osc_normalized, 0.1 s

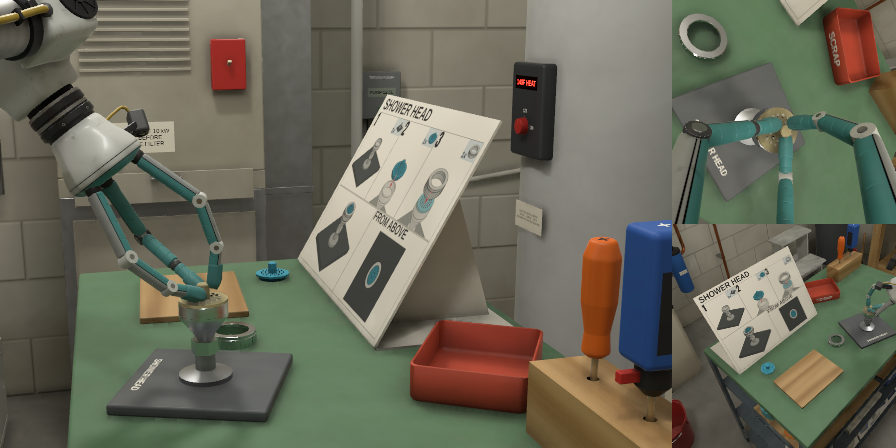R 535 -329 952, 58 -15 -80, 17 -94 30, 8, tips 0 -9 198, 9 5 199, -10 8 199. Camera 403 -1213 1212, 29 93 -22, 95 -30 0

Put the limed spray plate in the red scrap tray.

[0.034, -0.009, 0.044, 0.000, 0.000, 0.000, 0.95, 0.000, -0.009, 0.004, 0.010, 0.007, 0.007, -0.010, 0.003, 0.006]
